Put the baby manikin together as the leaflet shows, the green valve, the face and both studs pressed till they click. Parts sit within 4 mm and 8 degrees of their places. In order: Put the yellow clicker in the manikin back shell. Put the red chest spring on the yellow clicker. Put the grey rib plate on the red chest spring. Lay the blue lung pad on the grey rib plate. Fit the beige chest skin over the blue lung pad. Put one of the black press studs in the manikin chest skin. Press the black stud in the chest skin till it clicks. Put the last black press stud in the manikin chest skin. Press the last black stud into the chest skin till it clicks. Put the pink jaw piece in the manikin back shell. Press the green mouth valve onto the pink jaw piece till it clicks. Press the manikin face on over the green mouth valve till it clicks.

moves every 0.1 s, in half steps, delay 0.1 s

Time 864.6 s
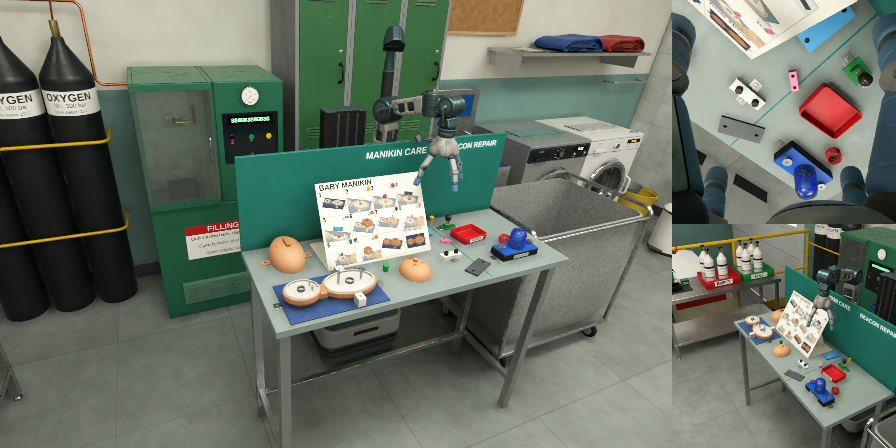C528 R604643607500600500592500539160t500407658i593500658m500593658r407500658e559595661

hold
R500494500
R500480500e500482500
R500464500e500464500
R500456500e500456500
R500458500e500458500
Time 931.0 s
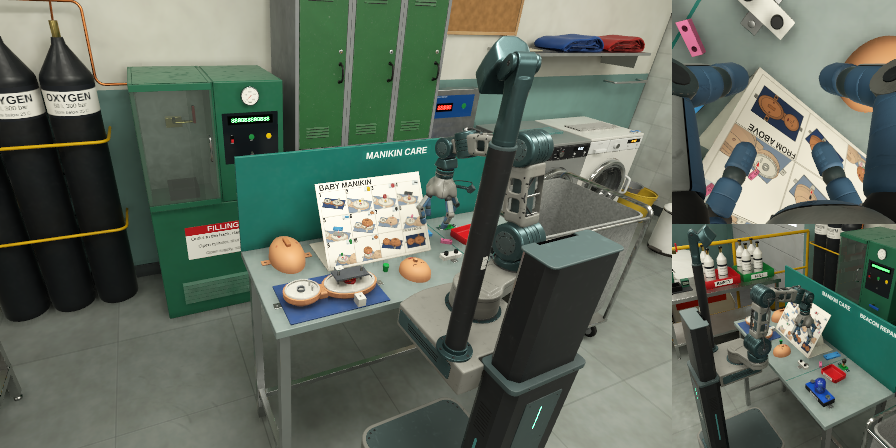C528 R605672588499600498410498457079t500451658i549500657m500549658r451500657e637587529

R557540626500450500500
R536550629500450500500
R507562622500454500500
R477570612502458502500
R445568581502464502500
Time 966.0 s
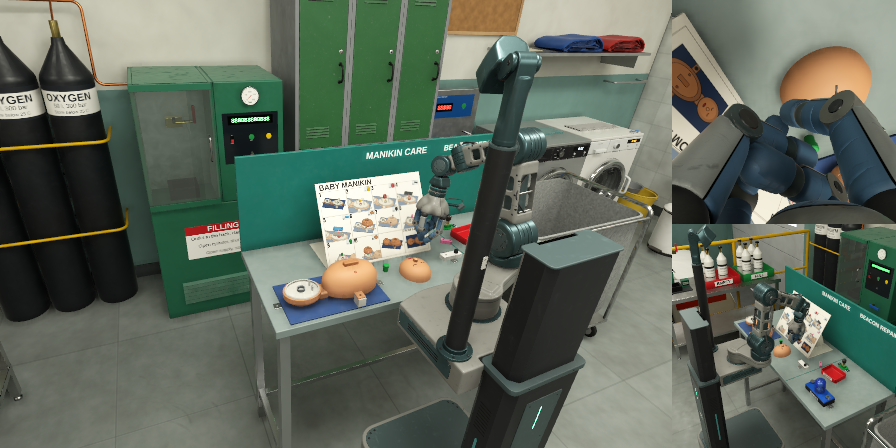C528 R592684571484598486430479431000t500520629i509500657m500481597r492500657e634585527

R628514545496544502500e544506501
R614518541496536500500e540510513
R597522533498528500500
R561524523498518500500
R532522514500510500500
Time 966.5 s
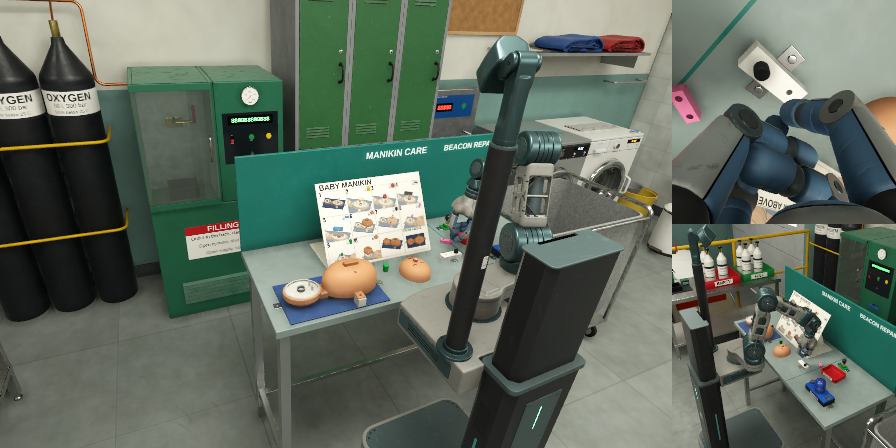C528 R622689581478597490412476460000t500520629i509500657m500481597r492500657e645587528

R511514507
hold
hold
hold
Ri510500500r490500500
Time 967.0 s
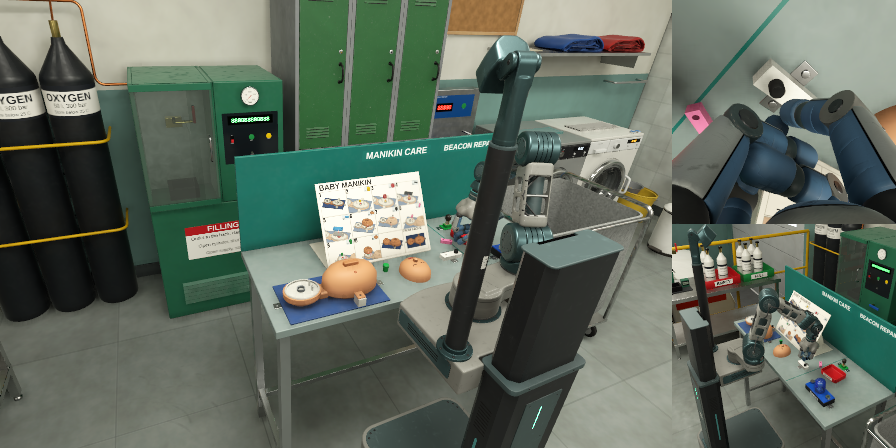C528 R625691582477597491411476462000t500520629i509500657m500481597r492500657e646588530

hold
Ri510500500r490500500
Ri509500501r490500501
hold
hold
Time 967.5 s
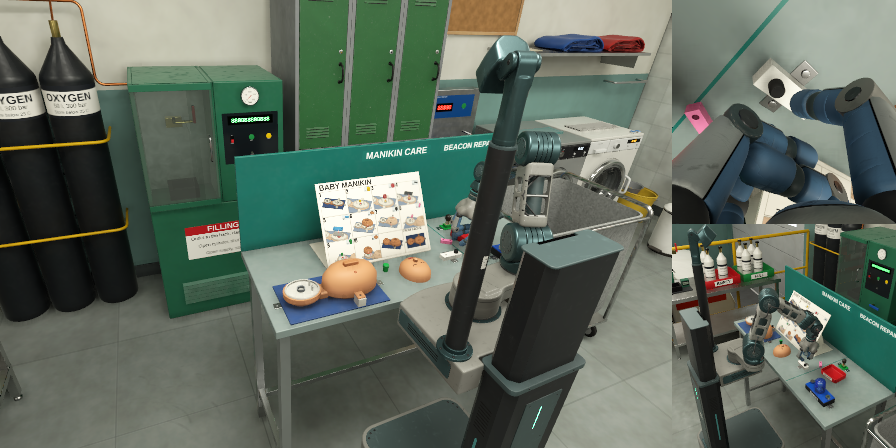C528 R625691582478597491411476462000t500520629i522500657m500481597r477500658e646588530

hold
hold
hold
R500510500
R500520498
R500534498
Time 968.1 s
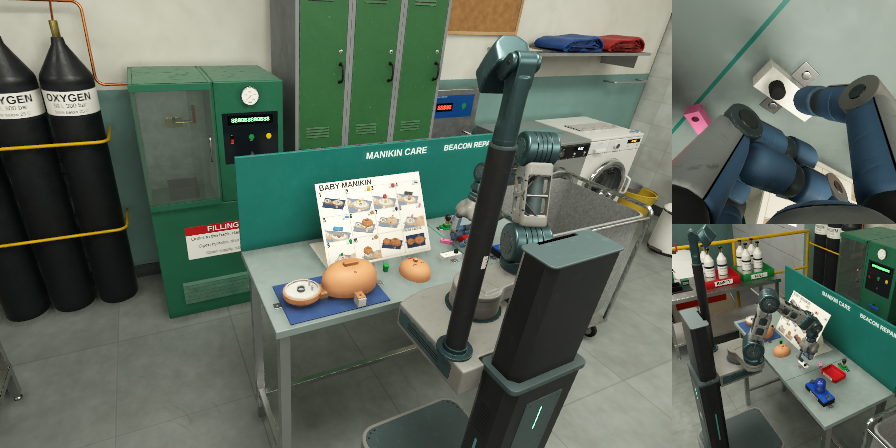C528 R625694582478597491411476462000t500520629i524500658m500481597r475500658e646588531

R500542500
R500538500
R500526500
R500512500
R500504500
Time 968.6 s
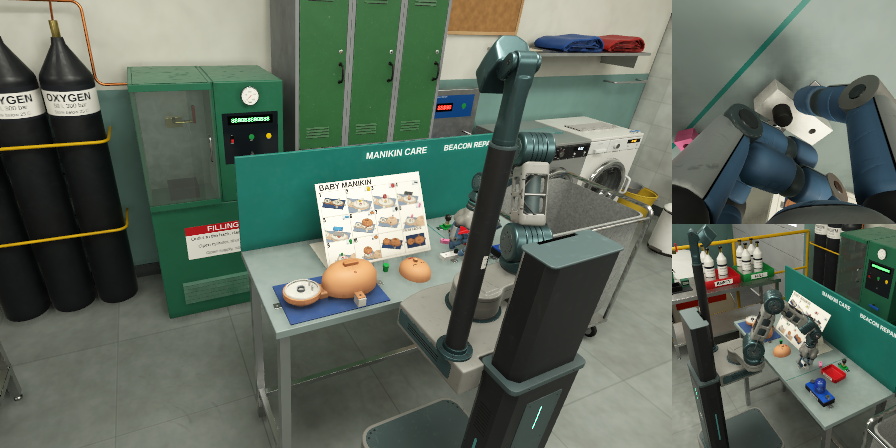C528 R625702582478597490411476462000t500520629i524500658m500481597r475500658e646590535

hold
hold
Ri490500501r511500500
Ri490500500r510500500
Ri488500498r512500499
Ri488500496r512500497
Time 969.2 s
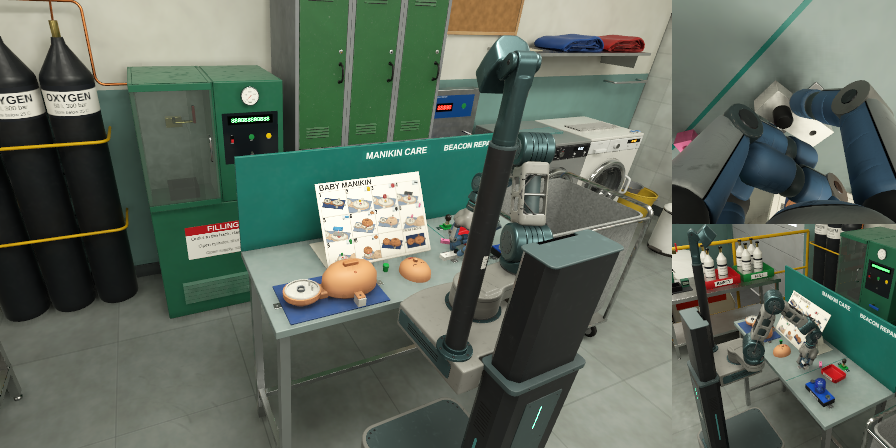C528 R625702582478597491411476462000t500520629i518500659m500481597r482500658e646590536

Ri484500494r515500495
Rr517500493
hold
hold
Ri484500492
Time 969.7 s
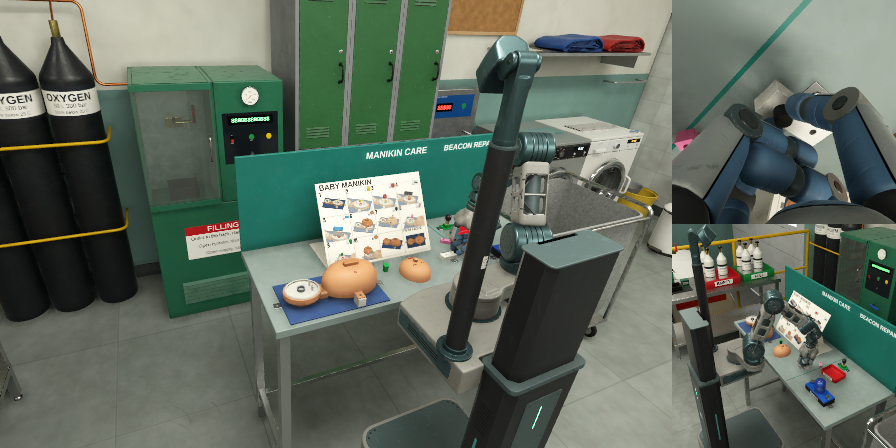C528 R625701582478597491411476462000t500520629i515500659m500481597r485500660e646590535

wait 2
R500488500
R500474498
R495462495500502500500
R486456486498506498500
R465458462498516498500
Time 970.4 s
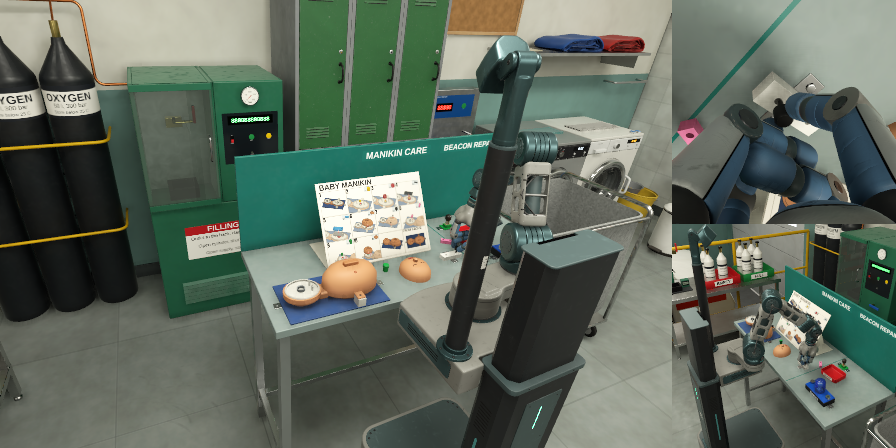C528 R624695581478597491410476463000t500520629i515500660m500481597r485500660e646588530

R442466434500524496500
R421472413499536494500
R410478402499544494500
R403484399499550494500
R401488397498556496500e539502457
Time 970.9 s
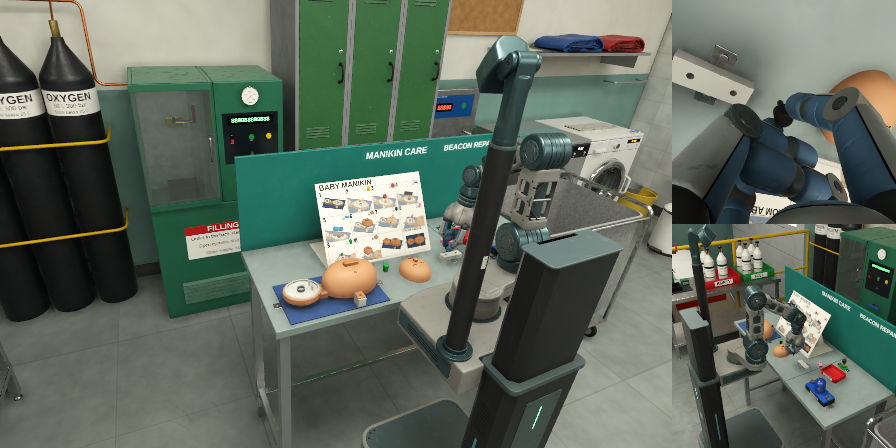C528 R608688564480598497403480488000t500520629i515500660m500481596r485500660e644584511

R397490398498560498500e538502495
R397492400500562498500e518500530
R391492396500564498500e484500552
R388494403500562500500e445496563
R395498412502558502500e413496561
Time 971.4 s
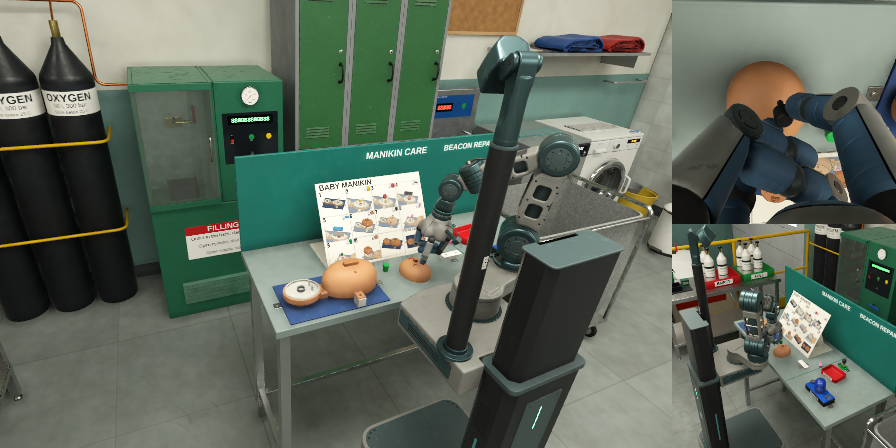C528 R581685538485599508410483540000t500520629i515500660m500481596r485500660e649585512

R399498417502554504500e393498561
R396500420503552506500e370500544
R386502423503552506500e351504518
R385504427505548505500e346506494
R386506437505542505500e355508481
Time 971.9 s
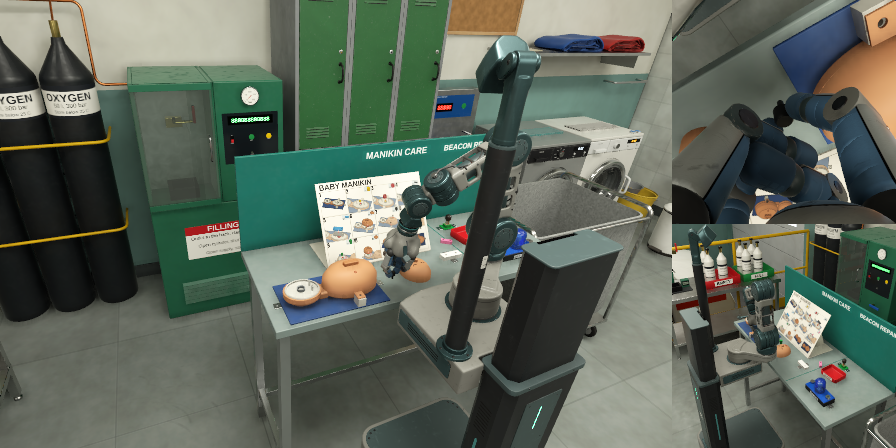C528 R549685514490598518444479580000t500520629i515500660m500481596r485500660e610585524

R406512455503530506500e384508476
R432516474500518504500e423508477
R465522490500510504500
R488528497
R498522500
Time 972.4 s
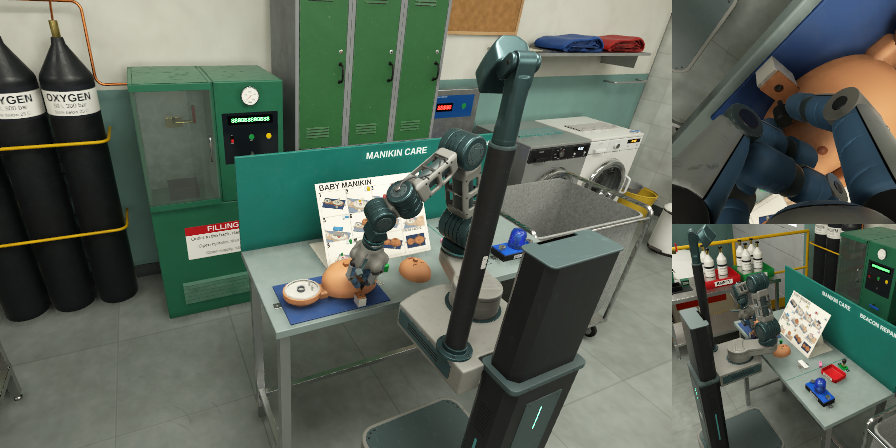C528 R531688506492597522463476590000t500520629i515500660m500481596r485500660e590587519

hold
hold
R502500500
hold
R502502500500498498500
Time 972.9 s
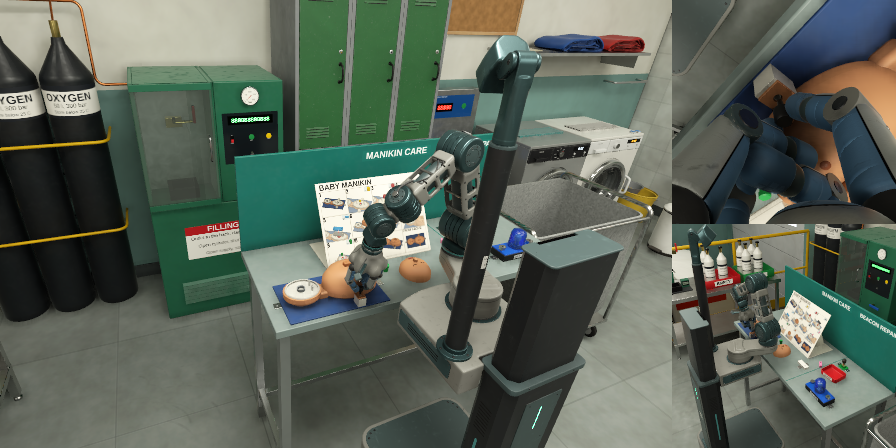C528 R531691506491597522463476590000t500520629i515500660m500481596r485500660e589587518

R502504502
R500506502
R500508500
R500510500
R500512500
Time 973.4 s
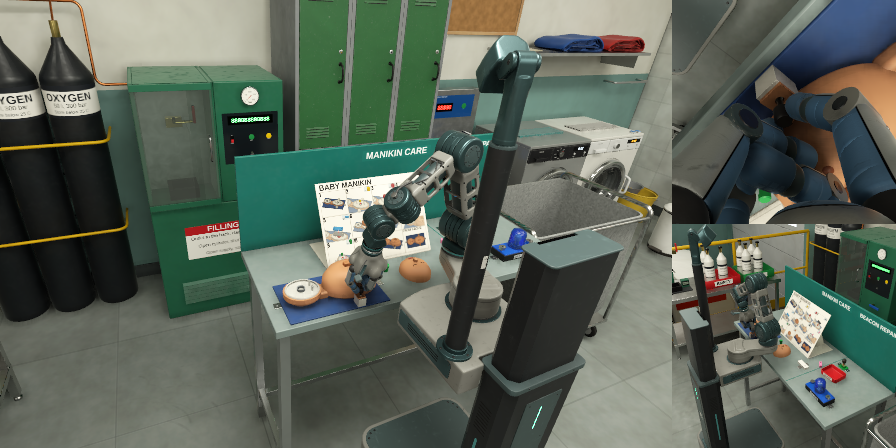C528 R531693506491597522462476589000t500520629i515500660m500481596r485500660e588588517

R500512500
R500512500
R502508500
hold
hold
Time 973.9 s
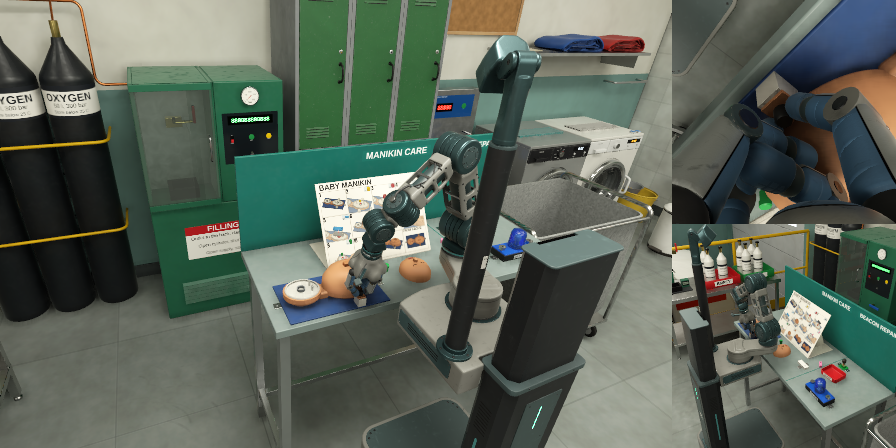C528 R531695506491597522462476589000t500520629i515500660m500481596r486500660e587588517

Ri489500495r511500495
Ri508500500r492500500
Ri510500500r490500500
Ri510500500
Ri504500500r495500500
Ri499500499r500500499
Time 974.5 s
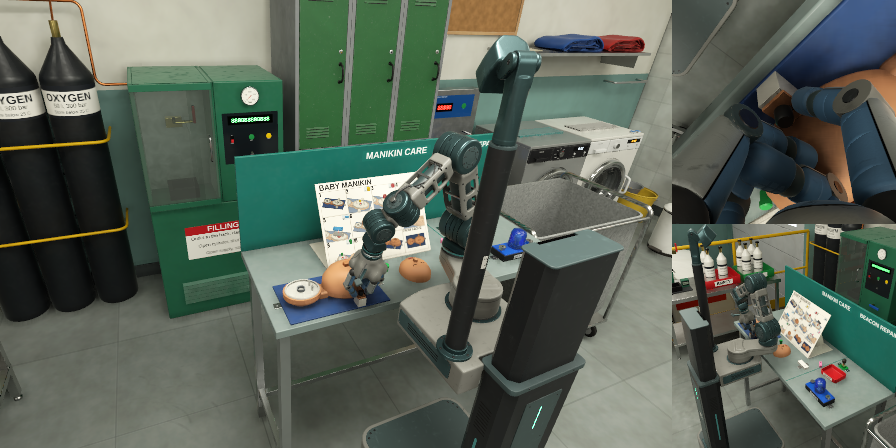C528 R531696506491597522462476589000t500520629i523500660m500481596r478500660e587588517

hold
Ri498500499r502500499
Ri499500499r501500499
Ri499500499
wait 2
R500492500
R500482500
R500478500
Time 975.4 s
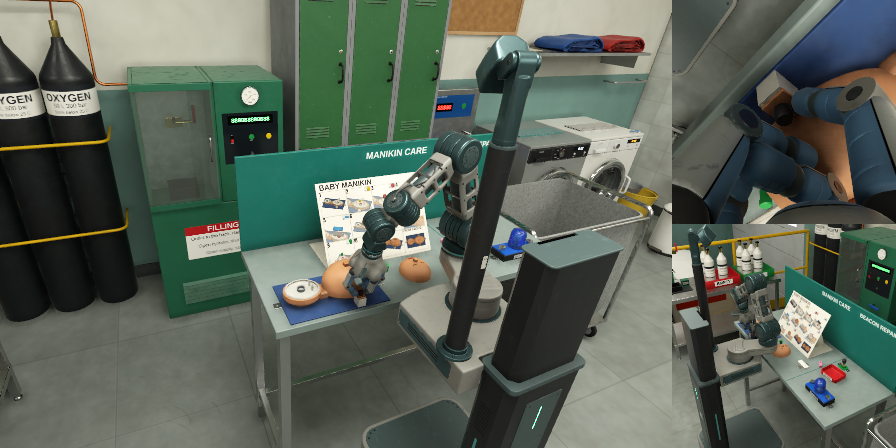C528 R531695506491597522462476589000t500520629i522500658m500481596r478500658e588588517

R500480500
R500488500
hold
hold
hold
Ri490500500r510500500
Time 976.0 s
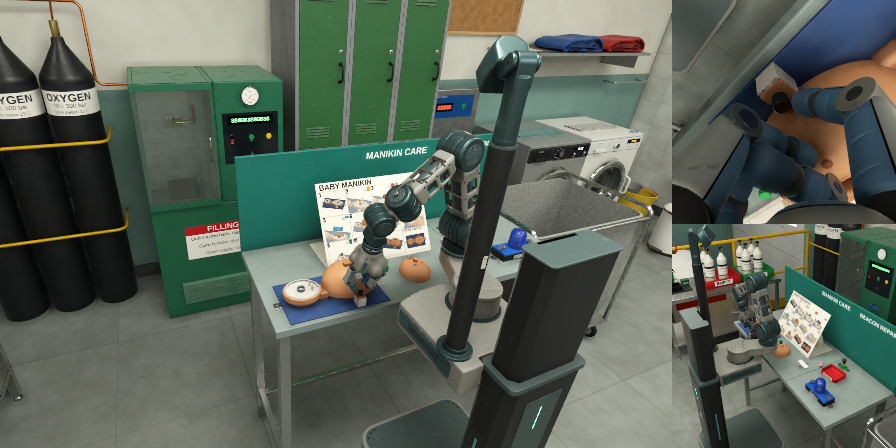C528 R531691506491597522462476589000t500520629i522500658m500481596r478500658e589587518

hold
Ri489500499r512500499
Ri492500498r508500498
hold
hold
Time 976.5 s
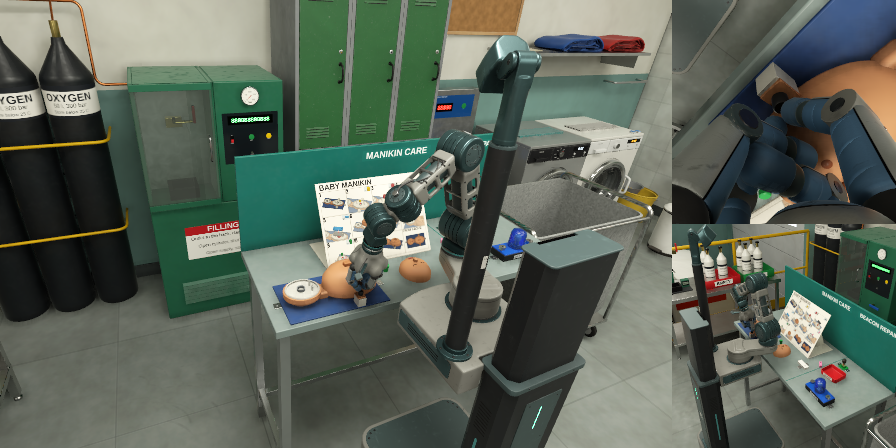C528 R531691506491597522462476589000t500520629i509500657m500481596r491500657e589587518

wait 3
R500502500
R500508500
R500510500
R500512500
R500512500
R500512500
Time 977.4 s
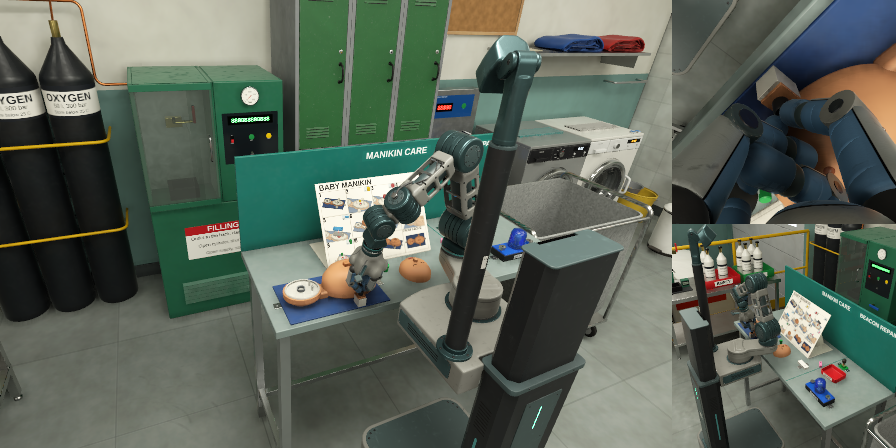C528 R531693506491597522462476589000t500520629i509500656m500481596r491500657e588588517

R500516500i498500500r503500499
R500520502r504500498
R500526502i497500500r505500498
R502530502r506500497
R498500500500500500500i497500500r508500497
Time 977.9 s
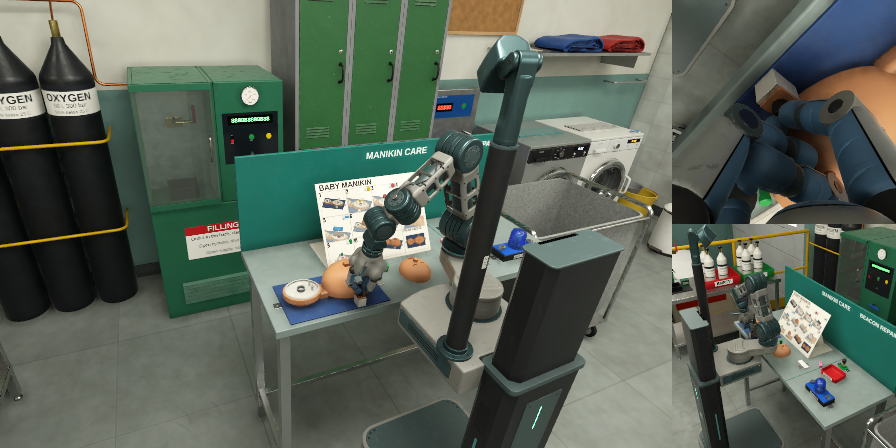C528 R531694506490597522463476589000t500520629i508500656m500481596r491500656e588588517

R500500502500498498500r510500497
Ri500500499r501500500
Rr502500499
hold
Rr502500498
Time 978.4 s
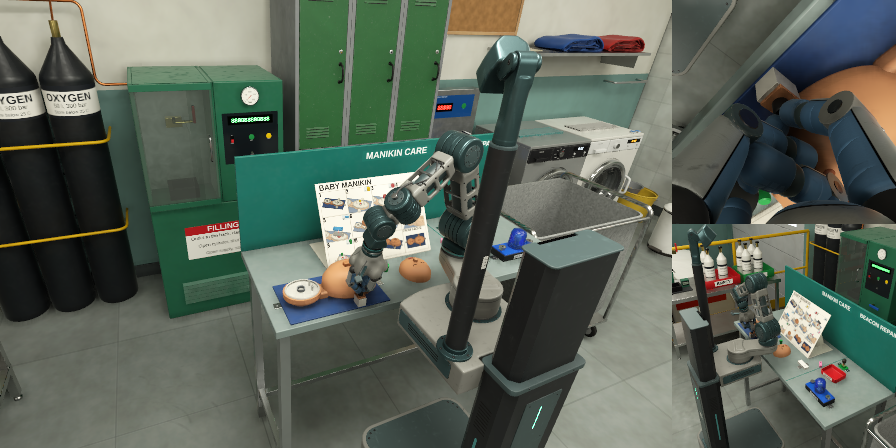C528 R531693506491597522462476589000t500520629i509500657m500481596r492500657e588588517

R500502502
R500490502r502500498
R500476502r502500499
R500464500r501500500
R500456500
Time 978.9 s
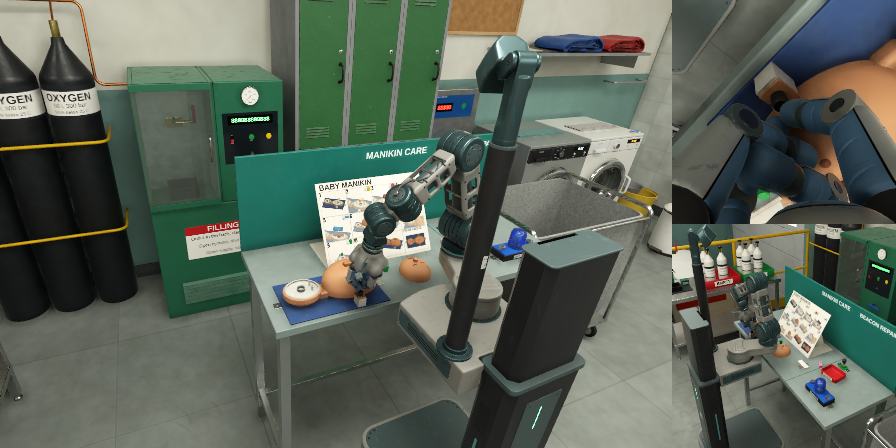C528 R531690506491597522462476589000t500520629i509500656m500481596r492500656e590587518

R500452500502500498500r501500500
R502454500
R500470500t500508492r501500500
R500490500500500500500
hold
